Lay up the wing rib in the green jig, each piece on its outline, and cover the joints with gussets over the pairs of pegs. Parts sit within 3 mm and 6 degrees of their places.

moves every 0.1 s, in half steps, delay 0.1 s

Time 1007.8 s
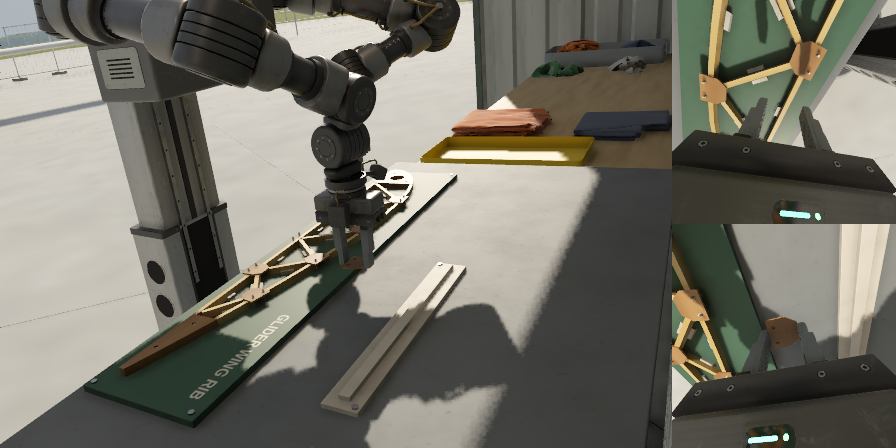C522 R494611488500600500587500451038e463510447 L497609591500600500405500532046e555521604

R448502601 L535492551500480500500e498488648
R448500601 L530494545500484500500e493484625
R448500601 L523498533500488500500
R449500599 L514498519500492500500
R449502599e542512589 L506498510
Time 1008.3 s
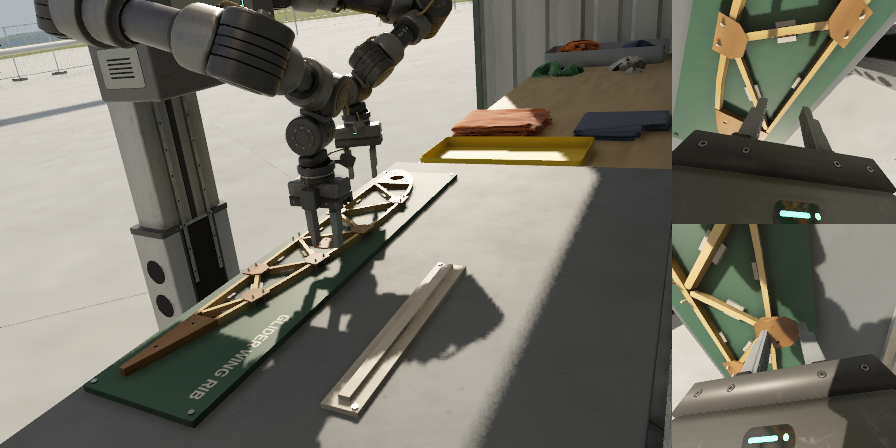C522 R481611514500600500587500451038e471516460 L505608604500600500401500517046e555517635

R450504600e547500601 L502498503500498500500
R453506594e537506600
R461510577
R470510557
R481508533500502500500
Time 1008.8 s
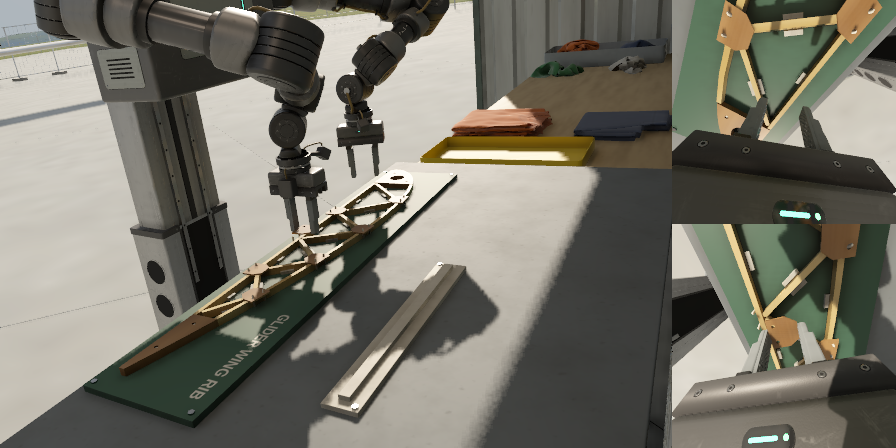C522 R470612537500600500587500451038e479519482 L506607605500600500401500515046e554516639

R490506518
R495506508
hold
R500502500
R500502500
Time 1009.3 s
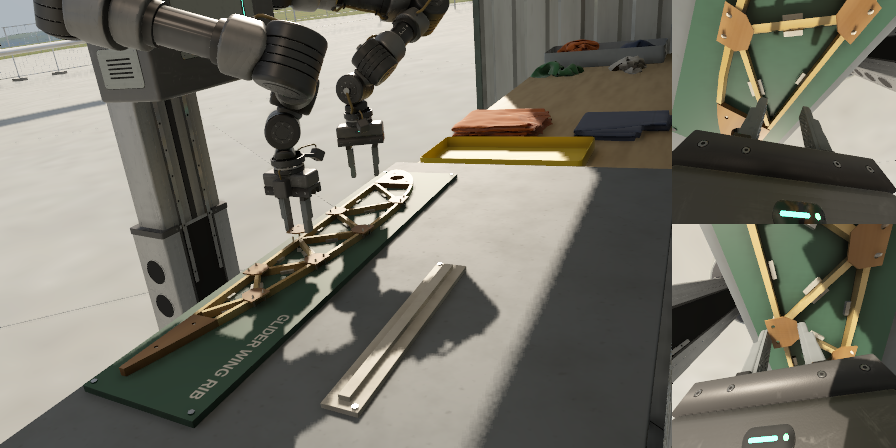C522 R467614542500600500586500450038e480522488 L506607605500600500401500515046e554516639

hold
hold
hold
R500502500
R498506501
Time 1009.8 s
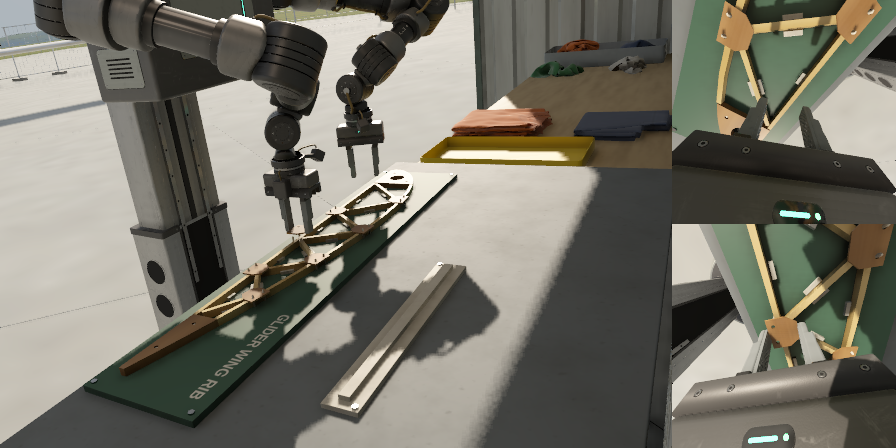C522 R467614542500600500587500450038e480522488 L506607605500600500401500515046e554516639

R497510499
R497512499
R499512498
R499512498
R500510500
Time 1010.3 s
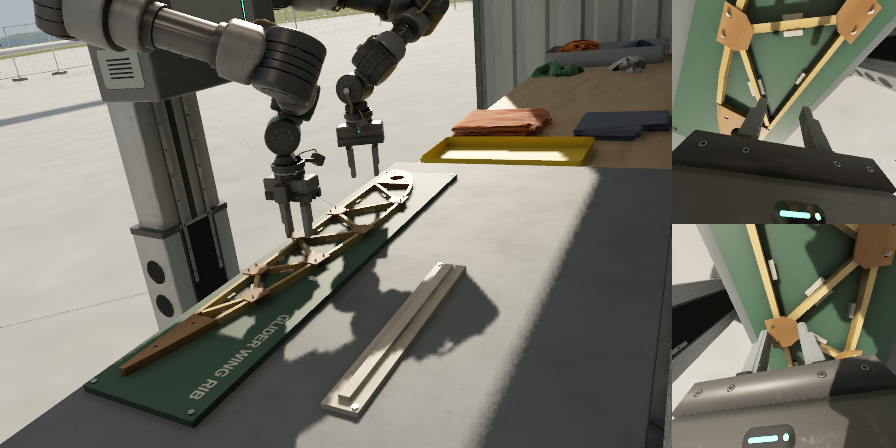C522 R466617542500600500586500450038e479524488 L506607605500600500401500515046e554516639

R500510500
R500508500
R499508498
hold
hold
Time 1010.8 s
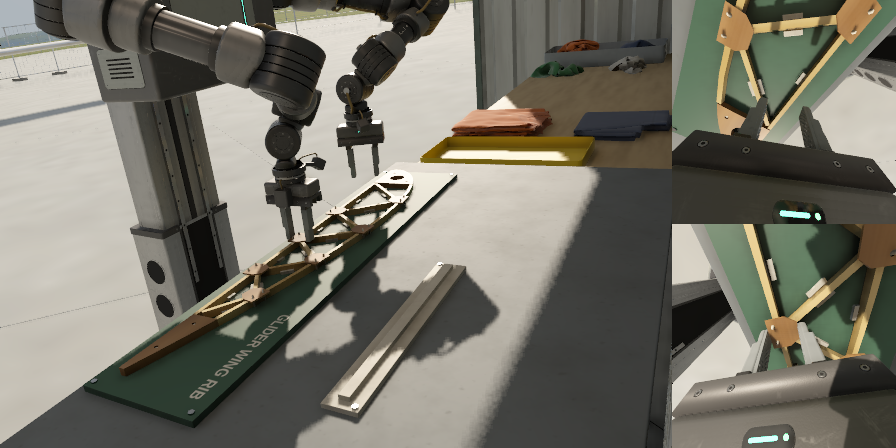C522 R466619542500600500586500450038e478526488 L506607605500600500401500515046e554516639

R500502500500498500510
R500502500500498500508
hold
hold
hold
R500496500 L505494504
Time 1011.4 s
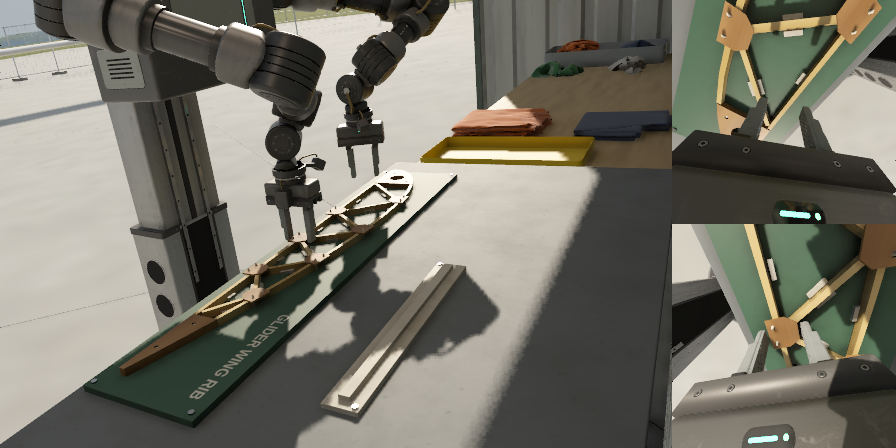C522 R467619542500600500587500451046e478526488 L506607605500600500401500515046e554516639

R500490500 L512488511500500500524
R500480500 L524476523
R497472499 L535466533
R499464491 L544456541
R502458480500500500524 L549452545
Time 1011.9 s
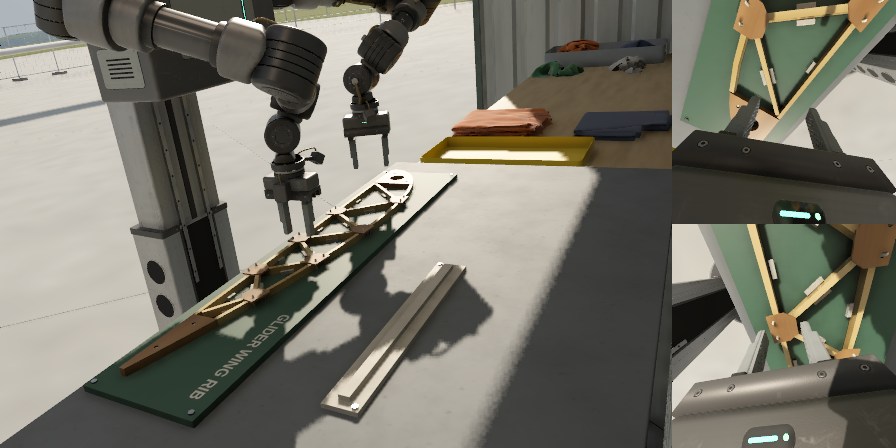C522 R466615542500600500587500451046e479523488 L512602610500600500401500515070e553510648

R503450460 L544456541
R505444440e501444442 L535464533
R508438422e502412432 L523476521
R509440416e494410423 L516484511
R509446424e486424429
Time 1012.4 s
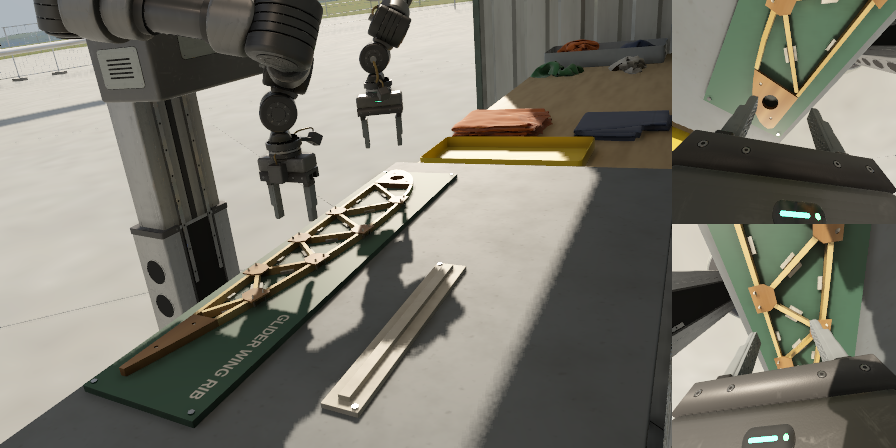C522 R468601529501600500587499451070e480510477 L520593618500600499401500515070e544498668

R507456439
R504470457
R501482476
R501492490
hold
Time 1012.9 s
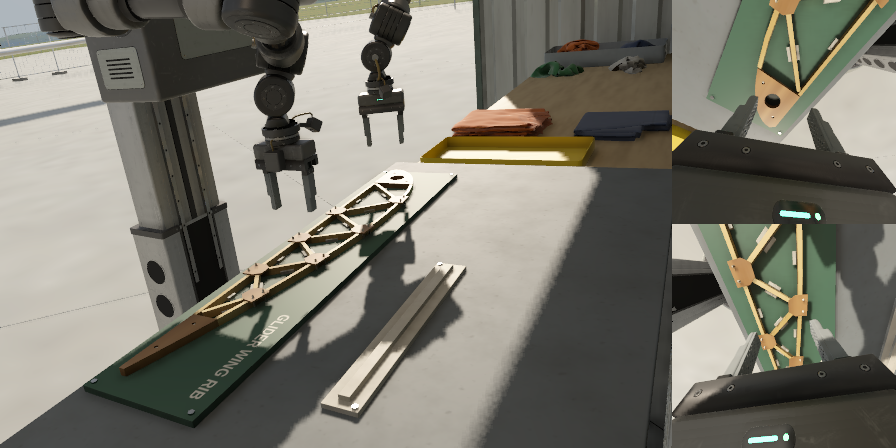C522 R469593517500600500587500451070e477497463 L521592618500600500401500515070e543498670

hold
hold
hold
hold
hold
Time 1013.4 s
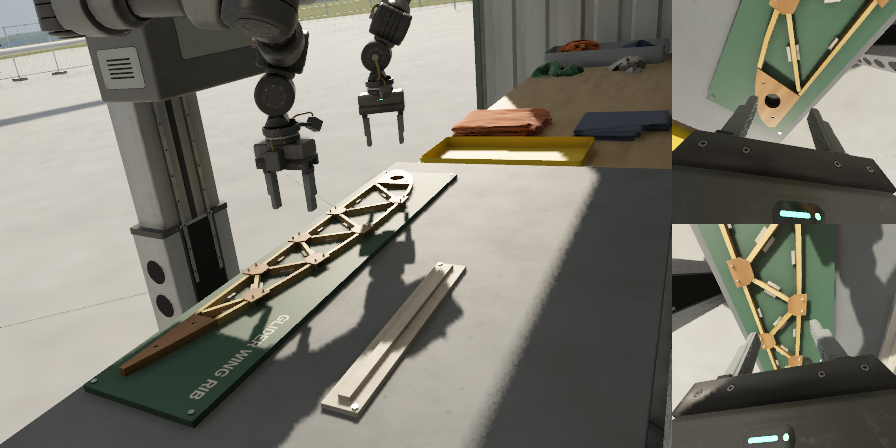C522 R469592517500600500587500450070e477497463 L521592618500600500401500515070e544498670

hold
hold
hold
hold
hold
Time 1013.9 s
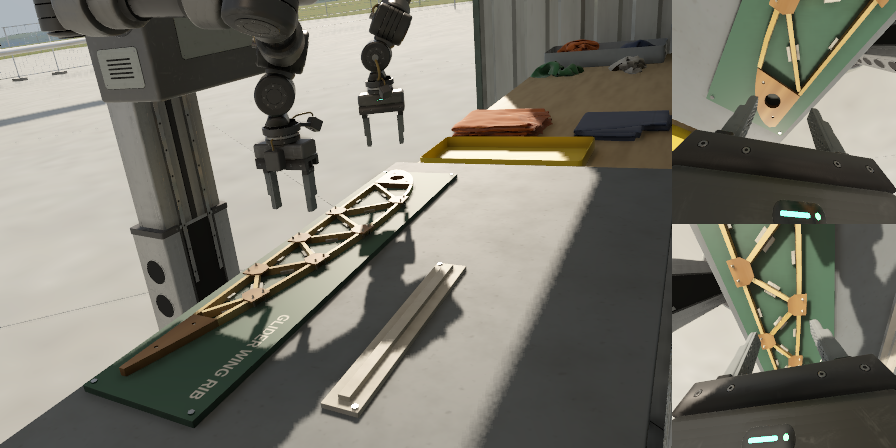C522 R469593517500600500587500450070e477497463 L521592618500600500401500515070e544498670

done
